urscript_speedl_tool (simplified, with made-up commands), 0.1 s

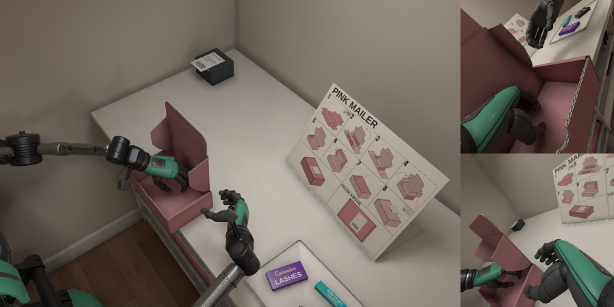R -63 897 621, -72 37 58, 65 8 75, 57, tips 15 10 124, 21 82 126, 4 83 125, -13 83 122, -27 85 109. L -195 996 745, 16 99 6, -99 16 -1, 30, tips 16 -28 123, 21 -71 125, 4 -74 125, -12 -76 122, -28 -78 110. Base. Camera 1820, -2 75 66, 100 2 0

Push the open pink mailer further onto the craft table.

right: speedl(in_tool([0.000, -0.014, -0.016, 0.00, 0.00, 0.00]), a=5)
right: rq_move(103)
right: set_thumb([0.000, 0.000, 0.000])
right: set_index([0.000, 0.000, 0.000])
right: set_middle([0.000, 0.000, 0.000])
right: set_ring([0.000, 0.000, 0.000])
right: set_little([0.000, 0.000, 0.000])
left: speedl(in_tool([-0.016, -0.031, 0.009, 0.17, -0.02, -0.70]), a=5)
left: rq_move(152)
left: set_thumb([0.004, -0.012, 0.003])
left: set_index([0.000, 0.016, -0.001])
left: set_middle([0.000, 0.000, 0.000])
left: set_ring([0.000, 0.010, 0.000])
left: set_little([0.000, 0.000, 0.000])
set_base([0.000, 0.000, 0.00])
